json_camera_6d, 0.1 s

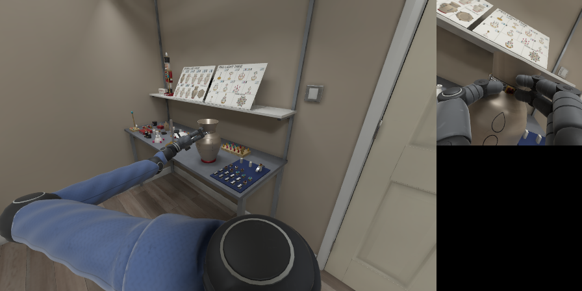R -104 -90 1030, 66 -52 54, 60 -7 -80, 21, tips 0 -23 158, 15 20 160, -15 21 160. Base. Head -72 22. Camera 1284, 0 -92 -39
{"arm": {"position": [-0.104, -0.090, 1.030], "rotation": [-0.456, -0.851, -0.262, 0.595, -0.073, -0.800], "gripper": 0.021, "thumb": [0.000, -0.023, 0.158], "index": [0.015, 0.020, 0.160], "middle": [-0.015, 0.021, 0.160]}, "base": [0.000, 0.000, 0.000], "head": [-1.259, 0.390]}

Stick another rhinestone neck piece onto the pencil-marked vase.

{"arm": {"position": [-0.104, -0.090, 1.027], "rotation": [-0.455, -0.849, -0.269, 0.605, -0.074, -0.793], "gripper": 0.021, "thumb": [0.000, -0.022, 0.159], "index": [0.015, 0.020, 0.160], "middle": [-0.015, 0.021, 0.160]}, "base": [0.000, 0.000, 0.000], "head": [-1.258, 0.390]}
